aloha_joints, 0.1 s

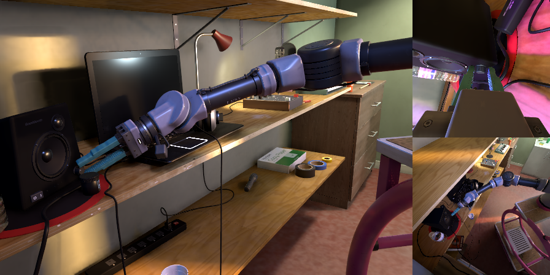R joints -41 95 76 57 -35 17 3, 431 803 955, -33 86 -38, 48 -20 -86, 26. Camera -236 602 1194, 96 -10 -28, -12 -99 -5
[-0.713, 1.653, 1.319, 0.993, -0.603, 0.299, 0.061, 0.32]

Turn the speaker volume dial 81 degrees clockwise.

[-0.659, 1.616, 1.292, 1.085, -0.590, 0.265, 0.098, 0.37]
